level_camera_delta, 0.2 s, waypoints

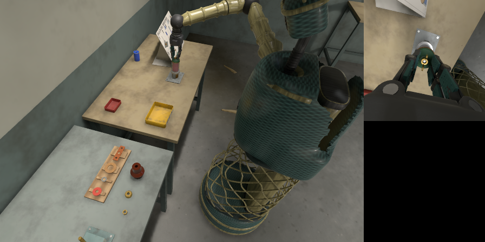R 2 825 1359, 0 100 0, 96 0 -27, 28. Base. Camera 1014, 4 74 67, 100 -5 0

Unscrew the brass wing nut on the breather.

R501500500500501500472 B500500500
